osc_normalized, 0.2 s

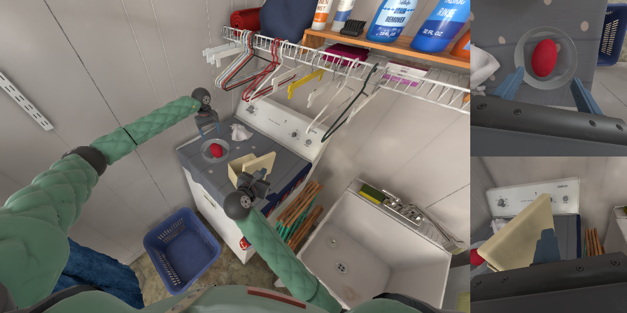R 564 -101 229, 83 -49 -25, -50 -87 4, 0. L 861 150 167, -6 -12 -99, -51 86 -7, 80. Head 1 47. Camera 142 4 780, 67 1 -74, 2 -100 0

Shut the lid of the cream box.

[0.107, 0.057, 0.068, 0.022, 0.060, 0.030, 1.00, -0.004, 0.020, 0.047, 0.000, 0.000, 0.001, -0.45, 0.000, 0.000]
